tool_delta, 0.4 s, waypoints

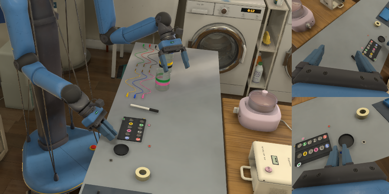R -79 921 1086, 71 66 -24, -32 0 -95, 15. L 179 776 1391, 30 69 -66, -91 0 -41, 94. Camera 967, 3 56 83, 100 -6 0

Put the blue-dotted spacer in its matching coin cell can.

R516430530507500495497 L500500500499499501500
